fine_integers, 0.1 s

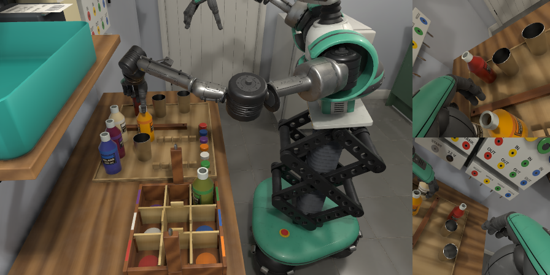R 484 -4 371, 0 0 -100, 100 0 0, 96, tips 15 -12 123, 21 106 124, 4 106 125, -13 107 122, -28 104 102. L 664 205 158, 1 0 -100, -46 89 0, 61, tips 15 -9 124, 23 -85 125, 6 -86 125, -10 -40 66, -22 -39 59. Base. Camera 299 1026 641, 14 -80 -58, -99 -17 0
48373,-371,37089,-22202,-22208,20,9600,1495,-1203,12307,2112,10564,12424,394,10632,12532,-1255,10668,12163,-2815,10436,10223,66362,20516,15813,-7474,30449,3,6123,1541,-917,12423,2350,-8520,12529,626,-8559,12515,-976,-4018,6579,-2154,-3939,5936,0,0,0

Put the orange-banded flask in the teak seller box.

48365,-355,37097,-22201,-22209,20,9600,1492,-1200,12307,2113,10562,12425,393,10631,12533,-1256,10666,12164,-2815,10434,10224,66371,20542,13170,-7454,30445,122,5689,1539,-1009,12425,2350,-8347,12530,626,-8436,12516,-1026,-4019,6617,-2056,-3938,5938,14,3,0
